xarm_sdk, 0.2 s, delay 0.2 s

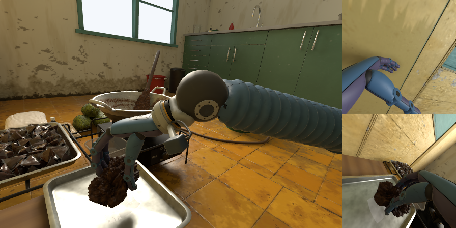R 781 -423 251, 24 3 -97, 95 -20 23, 57, tips 15 5 144, 23 77 142, 6 77 142, -11 83 137. L 843 -121 566, 84 -41 -35, -48 -87 -11, 116, tips 15 27 139, 23 -111 142, 6 -111 142, -11 -111 137. Camera 666 -145 487, 5 -95 -31, -99 -8 8
right.set_servo_cartesian([780.7, -423.0, 251.3, 166.7, -4.5, 79.1])
right.set_gripper_position(417)
right.move_thumb(15.0, 5.1, 143.8)
right.move_index(23.1, 77.1, 142.3)
right.move_middle(6.5, 77.2, 142.2)
right.move_ring(-10.6, 82.7, 137.5)
left.set_servo_cartesian([843.2, -121.0, 565.5, -162.8, -68.3, -44.6])
left.set_gripper_position(850)
left.move_thumb(15.1, 26.8, 138.8)
left.move_index(23.0, -110.9, 142.2)
left.move_middle(6.0, -110.8, 142.1)
left.move_ring(-10.5, -111.5, 137.5)

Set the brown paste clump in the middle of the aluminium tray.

right.set_servo_cartesian([779.1, -413.0, 219.0, 175.5, -5.7, 78.2])
right.set_gripper_position(308)
right.move_thumb(14.9, 15.1, 144.8)
right.move_index(22.8, 71.2, 141.2)
right.move_middle(6.4, 73.1, 141.2)
right.move_ring(-10.6, 81.8, 137.4)
left.set_servo_cartesian([843.2, -120.9, 565.8, -162.8, -68.3, -44.6])
